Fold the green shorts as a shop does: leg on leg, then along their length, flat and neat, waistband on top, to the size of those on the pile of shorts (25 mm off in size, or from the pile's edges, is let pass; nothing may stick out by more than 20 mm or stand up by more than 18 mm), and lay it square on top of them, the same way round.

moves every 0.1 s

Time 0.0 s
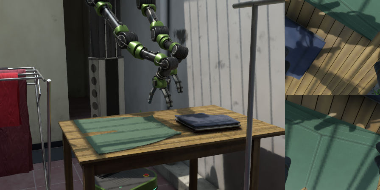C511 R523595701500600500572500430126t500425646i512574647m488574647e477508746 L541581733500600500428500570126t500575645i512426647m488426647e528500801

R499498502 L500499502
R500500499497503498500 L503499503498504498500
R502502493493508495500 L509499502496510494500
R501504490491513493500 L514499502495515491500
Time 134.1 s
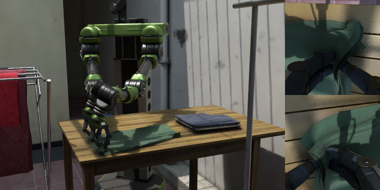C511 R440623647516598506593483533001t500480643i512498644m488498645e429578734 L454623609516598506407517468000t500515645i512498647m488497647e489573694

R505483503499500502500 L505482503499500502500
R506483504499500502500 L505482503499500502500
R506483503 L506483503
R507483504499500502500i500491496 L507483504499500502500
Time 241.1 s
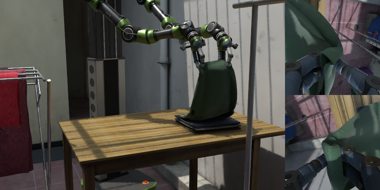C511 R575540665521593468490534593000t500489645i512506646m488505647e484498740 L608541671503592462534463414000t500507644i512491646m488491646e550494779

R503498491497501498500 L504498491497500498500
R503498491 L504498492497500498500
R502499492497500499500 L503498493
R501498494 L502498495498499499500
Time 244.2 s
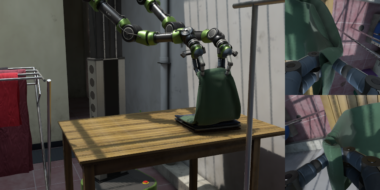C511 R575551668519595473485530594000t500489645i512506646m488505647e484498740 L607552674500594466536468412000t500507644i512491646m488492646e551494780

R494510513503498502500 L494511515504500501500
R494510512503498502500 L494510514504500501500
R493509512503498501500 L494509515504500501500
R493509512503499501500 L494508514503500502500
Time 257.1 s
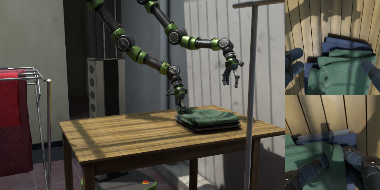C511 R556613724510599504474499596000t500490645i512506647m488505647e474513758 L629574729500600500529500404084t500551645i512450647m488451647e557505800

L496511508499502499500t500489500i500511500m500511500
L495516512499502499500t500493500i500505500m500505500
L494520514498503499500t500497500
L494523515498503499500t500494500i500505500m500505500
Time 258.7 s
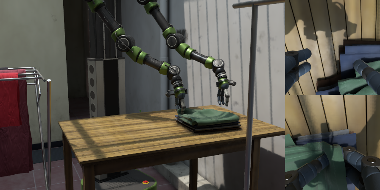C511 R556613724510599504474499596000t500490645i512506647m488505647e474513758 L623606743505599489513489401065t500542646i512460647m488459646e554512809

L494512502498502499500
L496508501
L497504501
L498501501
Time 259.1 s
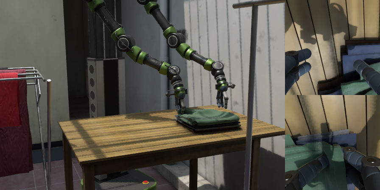C511 R556613724510599504474499596000t500490645i512506647m488505647e474513758 L622609743505599487511487402065t500542646i512460647m488459646e555511809

hold
hold
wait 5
L496497500499501499500t500495500i500505500m500505500
L494496499498501499500
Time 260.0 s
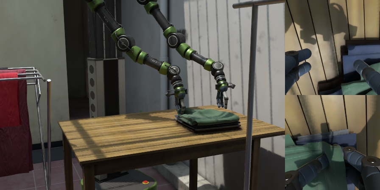C511 R556613724510599504474499596000t500490645i512506647m488505647e474513758 L622609743505599487511487402063t500541646i512460647m488460646e555511809

L492495498497500499500t500495500i500505500m500505500
L491494497496499499500t500499500i500501500m500501500
L489492496494498498500t500493499i500505499m500505500
L487492496493497498500t500497500i500503500m500503500
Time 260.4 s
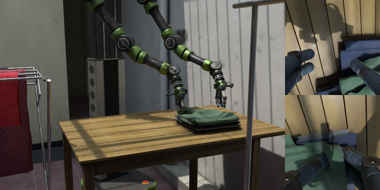C511 R556613724510599504474499596000t500490645i512506647m488505647e474513758 L620608742507598483511482402054t500536645i512465647m488465647e550515812

L486492495492497497500t500494499i500505499m500505499
L485492494491497497500t500501500i500500501m500501500
L484493493490497497500i500499500
L484493493490497497500
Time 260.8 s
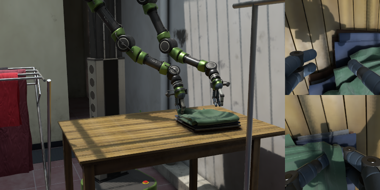C511 R556613724510599504474499596000t500490645i512506647m488505647e474513758 L616605740510596473514472405048t500533645i512467647m488467646e542520817

L484495493490497497500
L484496493489498497500
L484499494489498497500
L485502494488498496500
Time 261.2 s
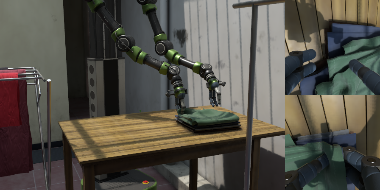C511 R556613724510599504474499596000t500490645i512506647m488505647e474513758 L611604737514591462516460410050t500534645i512467646m488467646e536524820

L486505494488497496500
L487507494488497496500
L490508495490498497500
L492509496493499498500
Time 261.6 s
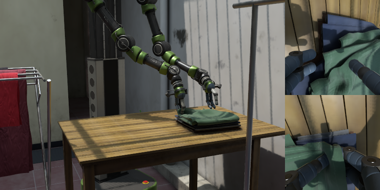C511 R556613724510599504474499596000t500490645i512506647m488505647e474513758 L607606735519585451517448416050t500534645i512467646m488467646e532525822

L495509496495499499500
L497509496497500499500
L498509497498500499500
L498508498
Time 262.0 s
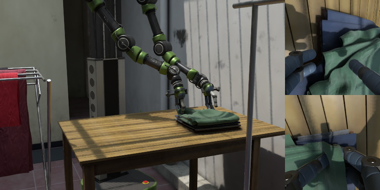C511 R556613724510599504474499596000t500490645i512506647m488505647e474513758 L606610734521582447516444419050t500534645i512467646m488467646e534524820

L498508498
L499507498
L499508498
L498508499m500497501
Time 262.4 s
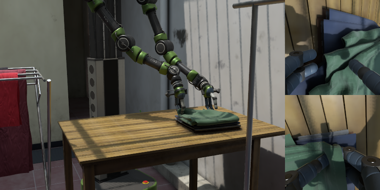C511 R556613724510599504474499596000t500490645i512506646m488505647e474513758 L606612733521582447516443419047t500534645i512468646m488470646e537523818

L498507499m500495501
Lm500493502
L498505500i500497501m500492502
L498505500499500500500i500496502m500491503
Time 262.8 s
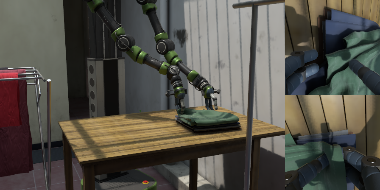C511 R556613724510599504474499596000t500490645i512506646m488505647e474513758 L606613733521582447516444419046t500534645i512470646m488472645e539522817

Li500495502m500489503
Lm500488503
L497504501i500494502m500487503
Li500493502m500486503
Li500493502m500485503
L497505501i500492501m500485502
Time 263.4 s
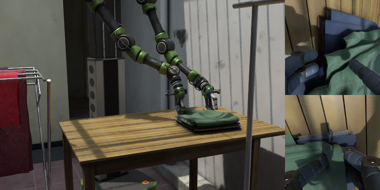C511 R556613724510599504474499596000t500490645i512506646m488505647e474513758 L606613732521582447516443419047t500534645i512469646m488471646e539522817

L497503501t500495501i500503501m500501502
L498499501500501499500t500495500i500504500m500503501
L499497500t500495500i500505500m500503501
Lt500495500i500505500m500504501
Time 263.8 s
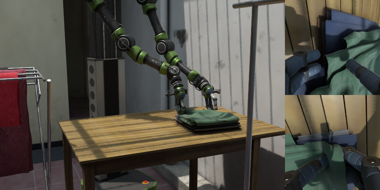C511 R556613724510599504474499596000t500490645i512506647m488505647e474513758 L606613733521582447515444419038t500529645i512473646m488476646e538522817

L499497499499501499500t500495500m500504500
L499498500t500495500i500505500m500505500
L499499500t500495500i500505500m500505500
L499499499t500495500i500505500m500505500
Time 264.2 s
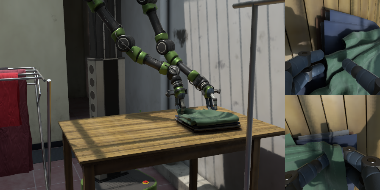C511 R556613724510599504474499596000t500490645i512506647m488505647e474513758 L607612732521582446514443419026t500523645i512479646m488481647e539522817

L499500499t500495500i500505500m500505500
L499499498t500495500i500505500m500505500
L499500499t500495500i500505500m500505500
L499499498t500495500i500505500m500505500
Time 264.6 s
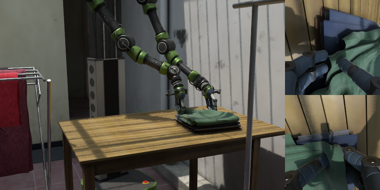C511 R556613723510599504474499596000t500490645i512506647m488505647e474513758 L607613732521582446514443419013t500517645i512485647m488487647e539521816

L499500499t500495500i500505500m500505500
L499499498t500495500i500505500m500505500
L499500499t500495500i500505500m500505500
L499500499t500495500i500505500m500505500
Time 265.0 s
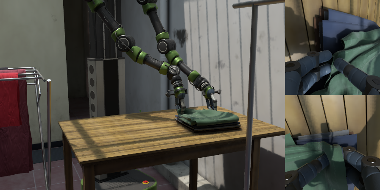C511 R556613724510599504474499596000t500490645i512506647m488505647e474513758 L607613731521582446514443419002t500511646i512491647m488493647e540521815

L499500499t500495500i500505500m500505500
Lt500495500i500505500m500506500
L499499499t500494500i500505500
L499500499t500493499i500506500m500505499
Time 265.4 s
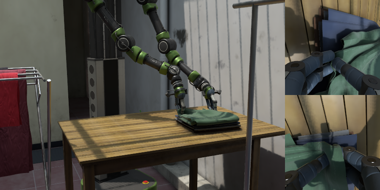C511 R556613724510599504474499596000t500490645i512506647m488505647e474513758 L607613731521582446514443419000t500508647i512495647m488495648e541520815

Lt500495498i500503499m500505498
Lt500490495i500507497m500510496
L499499500t500486493i500510495m500513494
Lt500485493i500511495
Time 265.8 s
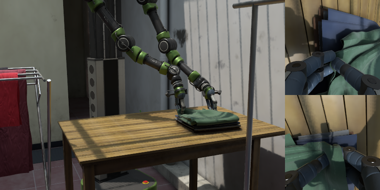C511 R556613724510599504474499596000t500490645i512506647m488505647e474513758 L607614730521582446514443419000t500507646i512496647m488496648e542520814

Lt500486493
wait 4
L499499501
hold
hold
hold
L499498501
hold
L500497501
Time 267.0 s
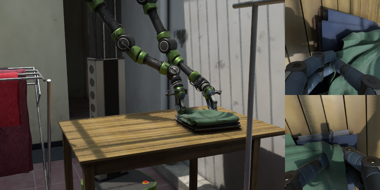C511 R556613724510599504474499596000t500490645i512506647m488505647e474513758 L607614730521582446514443419000t500506646i512497647m488496648e542520814

L501495500
L503494501
L503493501
L504494501
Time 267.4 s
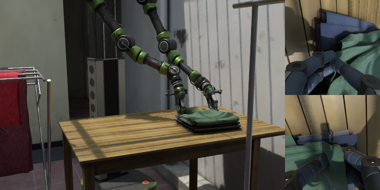C511 R556613724510599504474499596000t500490645i512506647m488505647e474513758 L608613730521582446514443419000t500506646i512497647m488496648e542520815

L504494501
L506495501
L506496501
L507498501
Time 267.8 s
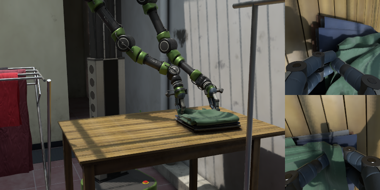C511 R556613724510599504474499596000t500490645i512506647m488505647e474513758 L610611731521582446514443419000t500506646i512497647m488496648e543519814

L507499502
L508499502
L508498502
L508498502
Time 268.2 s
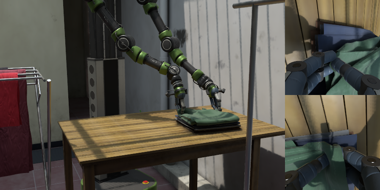C511 R556613724510599504474499596000t500490645i512506647m488505647e474513758 L613611731521582446514443419000t500506646i512497647m488496648e547517812

L508498502
L508499502
L507498502
L506497502e523480487
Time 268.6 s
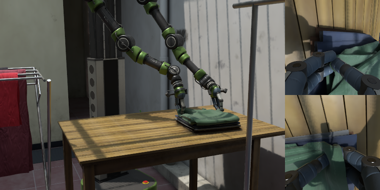C511 R556613724510599504474499596000t500490645i512506647m488505647e474513758 L617611732521582446514443419000t500506646i512497647m488496648e554512809

L504497503e515486492
Le509491495
L500497502501499500500
hold
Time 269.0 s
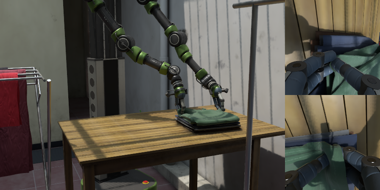C511 R556613724510599504474499596000t500490645i512506647m488505647e474513758 L618611732521582446514443419000t500506646i512497647m488496648e558508807

hold
hold
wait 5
L498498501501500500500e493507504
L498498501502500501500e487513508
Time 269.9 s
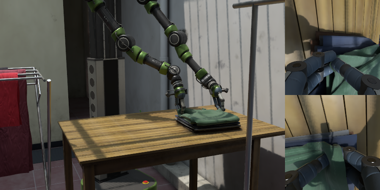C511 R556613724510599504474499596000t500490645i512506647m488505647e474513758 L618611732521582447515444419000t500506646i512497647m488496648e558508807

L499498501504500502500e484515509
L500497501506500502500
L501496501507500502500
L501497501508500503500
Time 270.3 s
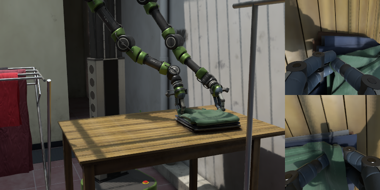C511 R556613724510599504474499596000t500490645i512506647m488505647e474513758 L618611732519586452516449415000t500506646i512497647m488496648e552513810

L502498502507500503500
L502498502507500503500
L502499502506500502500
L502499502505500501500
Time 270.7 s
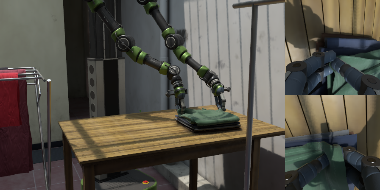C511 R556613724510599504474499596000t500490644i512506647m488505647e474513758 L620611733516590459518457412000t500506646i512497647m488497648e553513809

hold
L500498501502500501500
L499498501
L499498501
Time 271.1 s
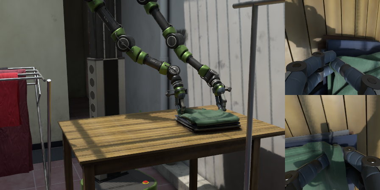C511 R556613724510599504474499596000t500490645i512506647m488505647e474513758 L620611733515591462518460410000t500506646i512497647m488497648e554512808

hold
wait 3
L498498501t500490495i500506497m500508496
L498498502t500506499i500491500m500492499
L498498503t500520500i500479500m500479500
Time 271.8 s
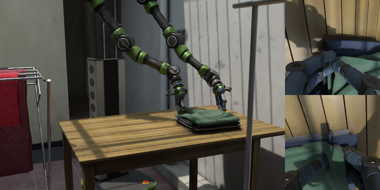C511 R556613724510599504474499596000t500490645i512506647m488505647e474513758 L620612733515591462518460410000t500507646i512495647m488496647e554511808

L498498503t500525500i500473500m500474500
L497498503t500525500i500477500m500477500
Lt500515499i500484499m500484499
L497498503
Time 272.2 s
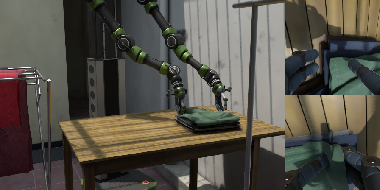C511 R556613724510599504474499596000t500490645i512506647m488505647e474513758 L620612734515591462518460410049t500535646i512468647m488469647e553513809

Lt500502500i500496500
L498498503
hold
L497498503
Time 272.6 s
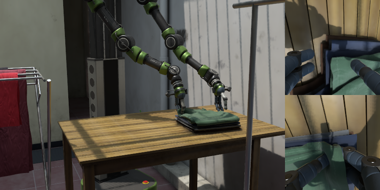C511 R556613724510599504474499596000t500490645i512506647m488505647e474513758 L620611735515591462518460410055t500537646i512464647m488465647e552513810

L497498503
hold
L498498502
L498498502
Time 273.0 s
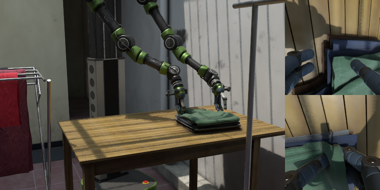C511 R556613724510599504474499596000t500490645i512506647m488505647e474513758 L620611735515591462518460410055t500537646i512464647m488464647e551514811

L498498503
L497497504
L496496506
L495496508
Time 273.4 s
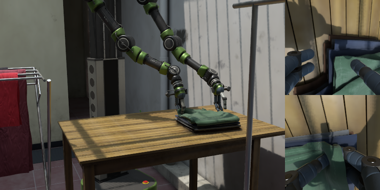C511 R556613724510599504474499596000t500490644i512506647m488505647e474513758 L619611737515591462518460410055t500537646i512464647m488464647e549516813

L495495509500500499500
L494495510499500499500
L493494511
L492494511
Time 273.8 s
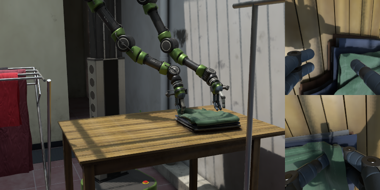C511 R556613724510599504474499596000t500490645i512506647m488505647e474513758 L618610739516591462518459410055t500537646i512464647m488464647e545520817

L492493511499500500500
L492492511
L489492512498500500500
L485490511497499500500
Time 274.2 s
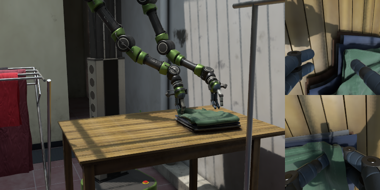C511 R556613724510599504474499596000t500490645i512506647m488505647e474513758 L616608744516591461518458411055t500537646i512464647m488464647e539523821

L481490510497499501500
L478489508496498501500
L476491506496498502500
L476493503496498502500
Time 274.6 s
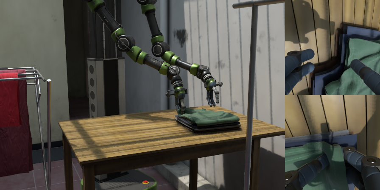C511 R556613724510599504474499596000t500490645i512506647m488505647e474513758 L609605747515589457520455413055t500537646i512464647m488464647e530527827

L478496500497498501500
L480498498497499501500
L482499497497499501500
L483499497
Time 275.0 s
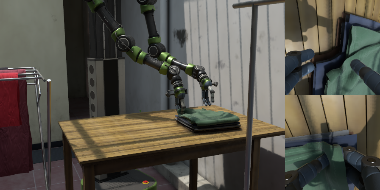C511 R556613724510599504474499596000t500490645i512506647m488505647e474513758 L602604746514588454523452415055t500537646i512464647m488464647e524528830

L484499497498499500500
L486499497
L488499498498499500500
L489499498
